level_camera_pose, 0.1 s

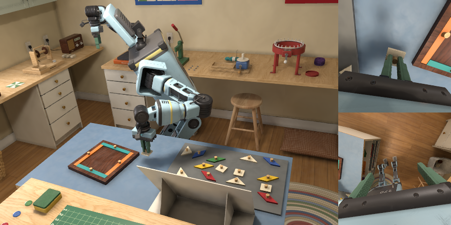R -505 524 1953, 0 100 0, -11 0 99, 110. L -187 892 1251, 1 100 0, -90 0 43, 13. Base. Camera 971, -4 48 88, 100 8 0
R374631738500600500489500599110 L453723563501600500410500543013 B500500500

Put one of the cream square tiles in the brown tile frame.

L441723567500600500411500545000
